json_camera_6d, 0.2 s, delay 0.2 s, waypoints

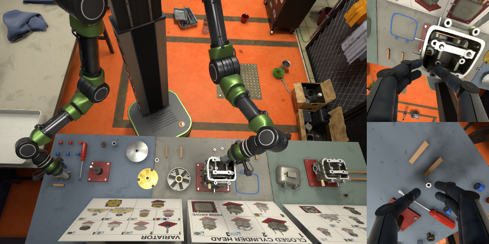R -563 236 997, -4 41 91, -74 -63 24, 25, tips 0 -22 145, 12 20 147, -12 20 147. L 198 155 847, -4 41 91, -99 13 -10, 23, tips 0 21 146, 12 -19 146, -12 -19 146. Base. Camera 1080, 4 -41 -91
{"right": {"position": [-0.563, 0.236, 0.997], "rotation": [-0.670, 0.666, -0.326, -0.741, -0.625, 0.245], "gripper": 0.025, "thumb": [0.000, -0.022, 0.145], "index": [0.012, 0.020, 0.147], "middle": [-0.012, 0.020, 0.147]}, "left": {"position": [0.198, 0.155, 0.847], "rotation": [0.157, 0.903, -0.399, -0.987, 0.129, -0.097], "gripper": 0.023, "thumb": [0.000, 0.021, 0.146], "index": [0.012, -0.019, 0.146], "middle": [-0.012, -0.019, 0.146]}, "base": [0.000, 0.000, 0.000]}

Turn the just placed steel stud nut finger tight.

{"right": {"position": [-0.563, 0.236, 0.997], "rotation": [-0.671, 0.664, -0.330, -0.740, -0.626, 0.246], "gripper": 0.025, "thumb": [0.000, -0.022, 0.146], "index": [0.012, 0.021, 0.147], "middle": [-0.012, 0.021, 0.147]}, "left": {"position": [0.195, 0.146, 0.852], "rotation": [0.156, 0.904, -0.398, -0.987, 0.128, -0.096], "gripper": 0.022, "thumb": [0.000, 0.018, 0.145], "index": [0.012, -0.019, 0.146], "middle": [-0.012, -0.020, 0.146]}, "base": [0.000, -0.001, 0.001]}
